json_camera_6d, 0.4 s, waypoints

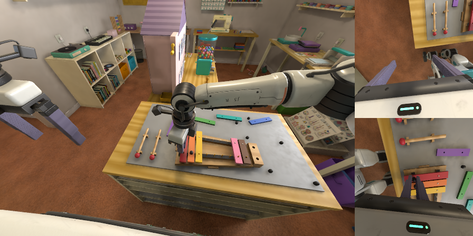R 17 124 492, 0 68 73, 39 -67 63, 14. L -340 53 333, 0 69 73, 99 10 -9, 128. Base. Head 8 47. Camera 537, 0 -69 -73
{"right": {"position": [0.017, 0.124, 0.492], "rotation": [-0.920, -0.287, 0.266, 0.391, -0.671, 0.630], "gripper": 0.014}, "left": {"position": [-0.340, 0.053, 0.333], "rotation": [0.133, -0.719, 0.682, 0.991, 0.095, -0.092], "gripper": 0.128}, "base": [0.000, 0.000, 0.000], "head": [0.133, 0.813]}

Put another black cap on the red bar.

{"right": {"position": [0.028, 0.133, 0.498], "rotation": [-0.921, -0.282, 0.270, 0.390, -0.670, 0.632], "gripper": 0.000}, "left": {"position": [-0.340, 0.053, 0.333], "rotation": [0.133, -0.720, 0.681, 0.991, 0.096, -0.092], "gripper": 0.128}, "base": [0.000, 0.000, 0.000], "head": [0.133, 0.813]}
